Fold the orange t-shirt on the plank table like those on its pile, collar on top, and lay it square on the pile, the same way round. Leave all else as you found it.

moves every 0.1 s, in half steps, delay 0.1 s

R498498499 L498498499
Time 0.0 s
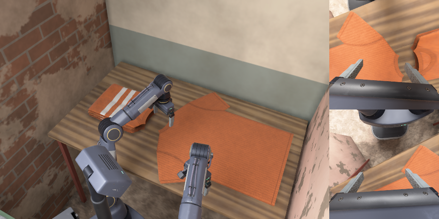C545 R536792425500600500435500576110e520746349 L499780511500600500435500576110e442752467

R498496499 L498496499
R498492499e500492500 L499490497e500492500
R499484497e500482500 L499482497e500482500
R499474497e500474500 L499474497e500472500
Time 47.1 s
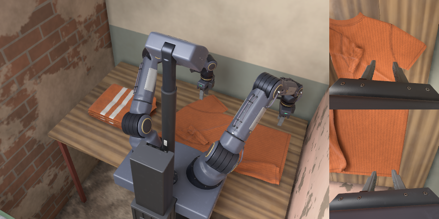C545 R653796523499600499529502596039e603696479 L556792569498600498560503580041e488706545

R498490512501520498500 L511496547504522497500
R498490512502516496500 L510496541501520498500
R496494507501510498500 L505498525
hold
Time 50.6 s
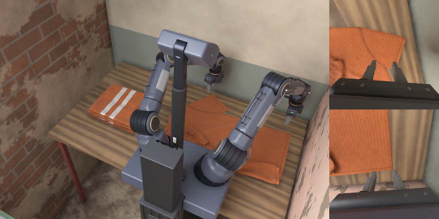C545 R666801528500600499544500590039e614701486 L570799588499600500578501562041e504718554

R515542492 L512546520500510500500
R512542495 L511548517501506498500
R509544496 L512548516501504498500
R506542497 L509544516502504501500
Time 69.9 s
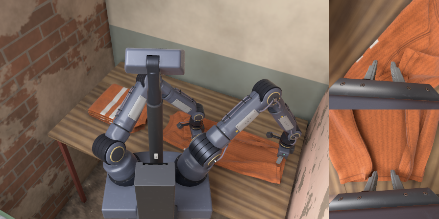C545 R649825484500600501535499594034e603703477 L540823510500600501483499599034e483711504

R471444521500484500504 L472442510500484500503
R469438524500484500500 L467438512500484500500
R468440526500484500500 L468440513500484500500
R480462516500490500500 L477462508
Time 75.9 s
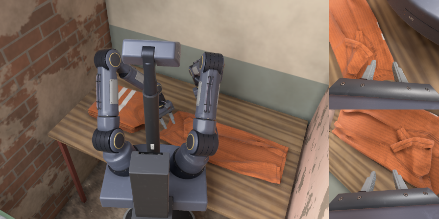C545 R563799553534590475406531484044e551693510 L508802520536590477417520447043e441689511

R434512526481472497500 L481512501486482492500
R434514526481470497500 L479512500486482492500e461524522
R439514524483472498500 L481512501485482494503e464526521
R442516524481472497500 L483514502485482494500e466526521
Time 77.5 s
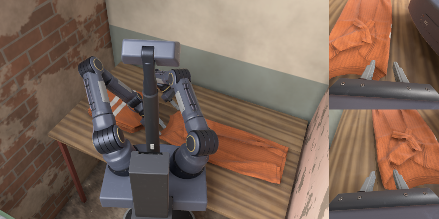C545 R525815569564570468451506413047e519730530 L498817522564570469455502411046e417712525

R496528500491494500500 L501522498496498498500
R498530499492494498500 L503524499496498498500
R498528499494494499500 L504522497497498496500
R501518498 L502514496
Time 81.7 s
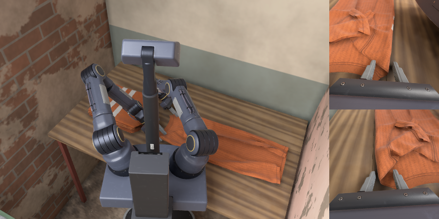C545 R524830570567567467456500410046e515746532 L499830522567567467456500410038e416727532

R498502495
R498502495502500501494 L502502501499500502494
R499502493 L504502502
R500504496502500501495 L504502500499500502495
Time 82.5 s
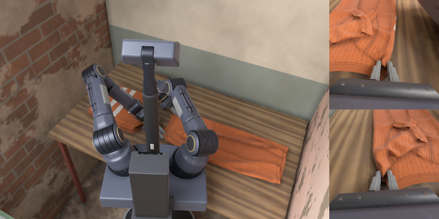C545 R523830568567567467456500410016e515744532 L500830524567566467456500410016e417727532

R499502493 L504502502
R498504495500500500497 L502502501500500500496
R499502493 L502502501
R499502493502500501495 L502502501
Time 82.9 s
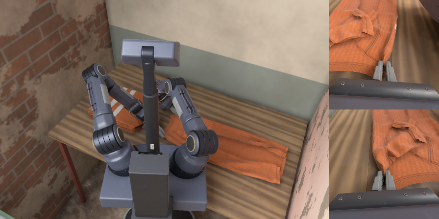C545 R523830567567567467456500410008e514744532 L500830525567567468456500410007e417727532

R499504493 L504504502
hold
R500502496 L502502501
hold
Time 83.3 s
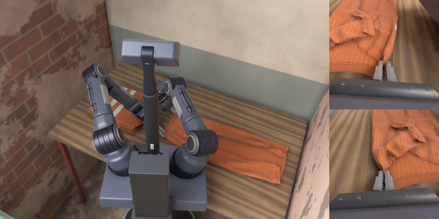C545 R522830567567567468456501410004e514743531 L501830525567566467456500410007e417728533

R500504496
hold
hold
R500504496499500502500
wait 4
R499488497502500505500 L498488499503500506500
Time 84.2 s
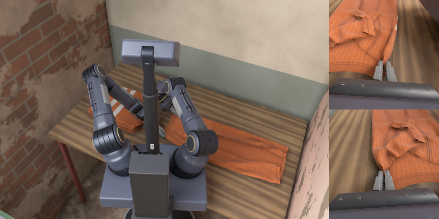C545 R522830567567567467456500410004e514743531 L501830526567566467456500410007e417728533

R496472498504500509500 L497474501505500512500
R496460500507500513500 L498462499505500512500
R496460498505500512500 L496460500505500512500
R496458500505500512500 L493458501507502513495
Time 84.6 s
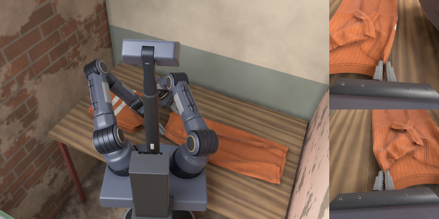C545 R521824567562572470456500410004e516736531 L500824526562572470456500410007e421719530

R495458502507500513500 L494458503507502513500
R492456502508500515500 L495456502506500514500
R492456502508500515500 L492456502507500517500
R492456502508500515500 L492456502508500515500
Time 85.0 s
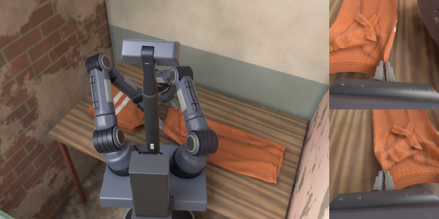C545 R520815567554580474457500410004e521724529 L499815527554580473456500410004e427705523

R491454504507500517500 L490456502508500515500
R489454503508500518500 L489456503508500518500
R489454503508502518500 L489456503510500519500
R489456503508502518500 L489456503508500518500
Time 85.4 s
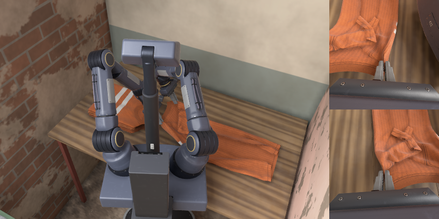C545 R518807569545587478457500410004e527713525 L496806528545587478456500410004e434692513

R488456505508500518500 L488454505508500518500
R488454505510500519500 L486454504510500519500
R486450504510500519500 L486452504509500521500
R486450506510500519500 L486452504509500521500
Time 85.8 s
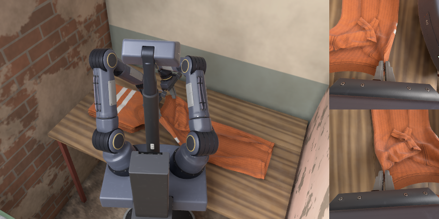C545 R515796570530594485456500410004e534705521 L493795529531594485456500410004e439682501

R483452507510500519500 L485452508509500521500
R483452507510500519500 L483454507509500521500
R485452508509500521500 L483454507509500521500
R483452507509500521500 L483454507510502519500
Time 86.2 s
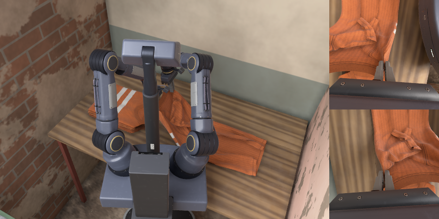C545 R511785572516598492456500410004e540698516 L490785531515598492456500410004e442677491

R483456507510500519500 L481456506508500518500
R481456506510500519500 L480456508508500520500
R482454508508500518500 L480456508509500521500
R482456508508500518500 L483458507510500519500
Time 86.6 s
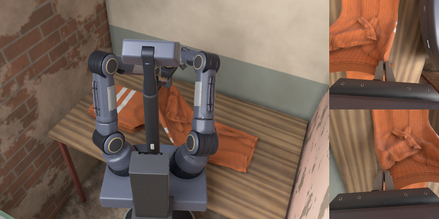C545 R507775574501600499456500410004e546693511 L486775533501600499456499410004e443674484

R480458508508500518500 L481458506508500518500
R481458506508500518500 L481458506508500518500
R483460507509502516500 L483460507509500516500
R482460508509500516500 L482460508508500515500
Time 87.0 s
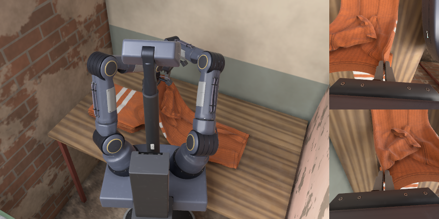C545 R503766576488599506456500410004e550690508 L482766535487599506456500410004e443672479

R481460506508500515500 L481462506507500517500
R483464507508500515500 L481466506508500515500
R481464506508500515500 L483466507508500515500
R483468507507500513500 L484468505506500514500
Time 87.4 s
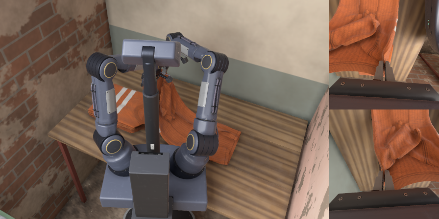C545 R499758578476596511457500410004e553688505 L478758537476596512456500410004e443672476

R483468507507500513500 L484468505507500513500
R484472505505500512500 L484472505505500512500
R486476504506500510500 L486476504504500509500
R492484502503500506500 L492484502503500506500
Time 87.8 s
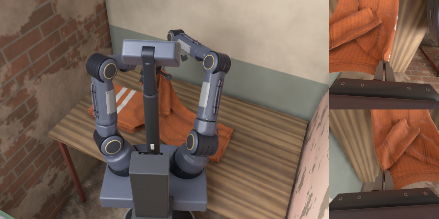C545 R496752579467593516457500410004e555687503 L474752539467593515456499410004e444671475

L496494498
hold
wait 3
L499500497
R499500497 L497500496
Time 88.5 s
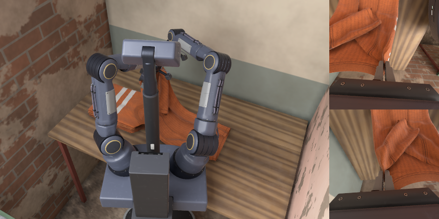C545 R495750580466592516457500410004e555687503 L474750539465592517456500410004e444671475

hold
hold
R499498497
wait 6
R516500491502502501500 L517502489
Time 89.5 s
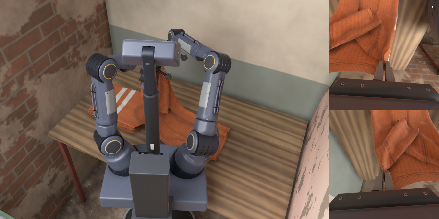C545 R495751580466592516457500410004e555687503 L473750539465592516456500410004e444671474

R534502482503502504500 L535504480501500503500
R547504475502500505500 L547506475502500505500
R551508473502500505500 L551508473503500504500
R553512474503500504500 L552512471503500504500
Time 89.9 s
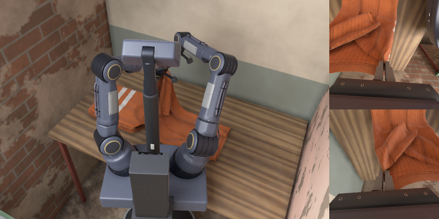C545 R501751577464591518456500410004e561685499 L480752536463591517456499410004e448671475

R556514471503500504500 L555514468504500505500
R560516468502500505500 L560518468503500506500
R561520467503500506500 L560520468502500505500
R560526468503500506500 L560526468503500506500
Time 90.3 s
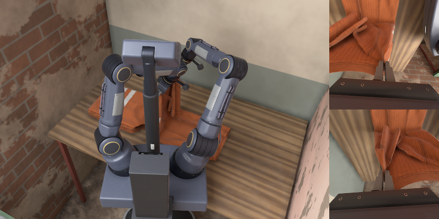C545 R515755570460589520456500410004e569683490 L494756529459589519456500410004e458673475

R557530469503502506500 L560530468503500506500
R557534469503500506500 L557536469503500506500
R556538471503500506500 L554538470503500506500
R551538473502500508500 L552538471503500506500
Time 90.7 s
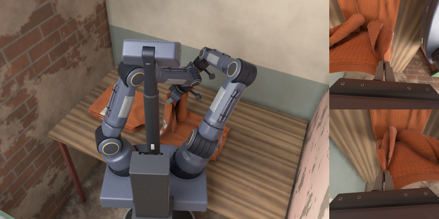C545 R528763563455587522456500410004e576682482 L507763523455586522456500410004e471677474

R548536474502500508500 L548538474503500506500e555528502
R544534476503500506500 L543536475503500506500
R539532478503500506500 L536534479503500506500
R533528481503500506500 L533530481503500506500
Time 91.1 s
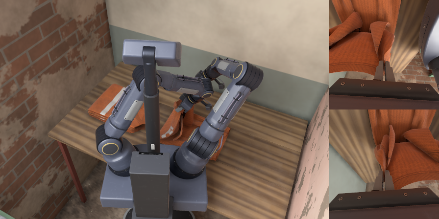C545 R538770559451584524456500410004e581683478 L517770518450584524456500410004e484683474

R527526483503500506500 L527526483503500506500
R515514490 L516514488
R503504495 L503504495
hold
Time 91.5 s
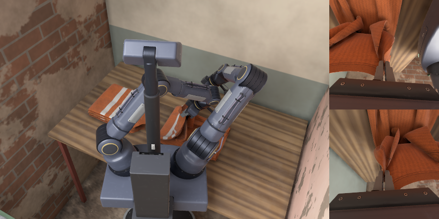C545 R544776556447581526456500410004e584684476 L523776515447581525456500410004e492688473

hold
hold
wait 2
L496496498
hold
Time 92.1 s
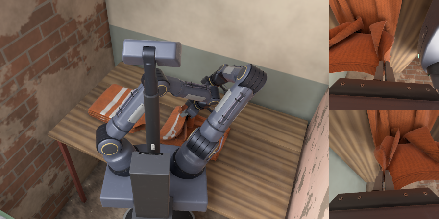C545 R544776556447581526456500410004e584684476 L523776515447581525456500410004e492688473

hold
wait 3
R496498498
R493498501 L496500500 B500500498
R490498502500498500500 L491500500 B500499496
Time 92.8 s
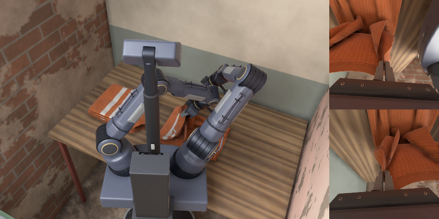C545 R544776556447581526456500410004e584684476 L523776515447581525456500410004e492688473

R486498501 L488498501500498500500 B500499494
R482498504500498500500 L487498502500496500500 B500498492
R477498506500496500500 L483498502500494500500 B500498490
R477498506500494500500 L481498501 B500498489
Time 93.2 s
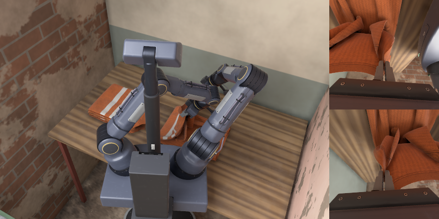C545 R544776556447581526456500410004e585685476 L523776515447581525456500410004e492688473

R471498507500494500500 L478498502500496500500 B500498487
R466496509500494500500 L476498503500494500500 B500497485
R466498509503494499500 L475500505500492500500 B501496484
R463498510503494499500 L472500506500492500500 B501496483
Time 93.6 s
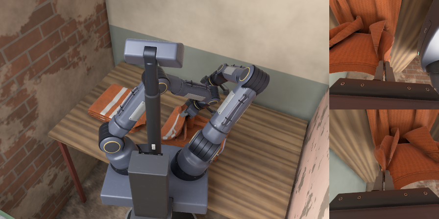C545 R544776556447581525456500410004e587686476 L523776515447581525456499410004e493686474

R460498511500494500500 L472498506501492498500 B500497481
R458498511500492500500 L468498505503492499500 B500496480
R455498512500492500500 L465498506502492501500 B500496479
R454498514500492500500 L467498507499492502500 B500496478
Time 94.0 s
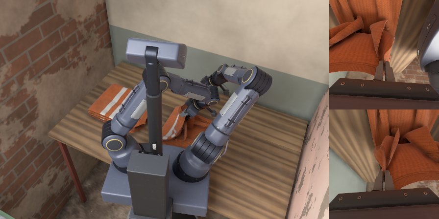C545 R544776556447581526456500410004e590687475 L523776515447581526456500410004e494684475

R451498515500492500500 L465498506500490500500 B500496477
R450498514500490500500 L462498507500490500500 B501495476
R450498514500490500500 L464498508500490500500 B501495476
R451498515502490501500 L464500508500490500500 B500495476
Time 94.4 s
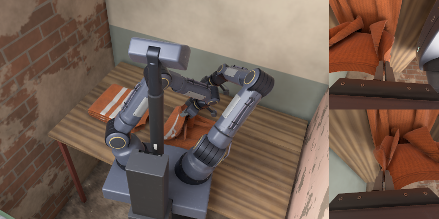C545 R544776556447581525456500410004e592689475 L523776515447581526456500410004e495682476

R450498514502492501500 L463498505500490500500 B500495477
R450496512500492500500 L463498505500490500500 B500496477
R451498515500490500500 L464500508500490500500 B501496477
R451500515500490500500 L464498508500492500500 B501495476
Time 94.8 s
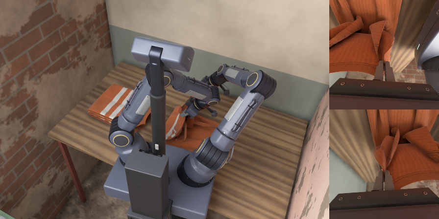C545 R544776556447581526456500410004e594690474 L523776515447581525457500410004e496681477

R454498514500492500500 L467498507500492500500 B500495478
R456498510500492500500 L468498505500492500500 B500496479
R458498511500492500500 L469498504500492500500 B500496480
R459498512500492500500 L469500506500492500500 B500496480
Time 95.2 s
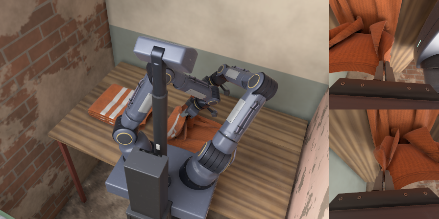C545 R544776556447581526456500410004e596692474 L523776515447581526456500410004e497679478

R463498510500494500500 L474500506500492500500 B500497482
R465498511501494498500 L474498506500492500500 B501497483
R468500510501494498500 L475498505500494500500 B501497485
R470498509502496501500 L479500505500496500500 B500497487
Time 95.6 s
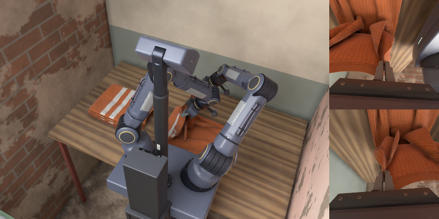C545 R545776556448581526456500410004e596694473 L523776515447581525456500410004e498677480

R474498506502496501500 L481498501500496500500 B500498488
R478498504500496500500 L484498500500496500500 B500498490
R482498504 L486500501500496500500 B500498492
R486498504500498500500 L489500503 B500499494
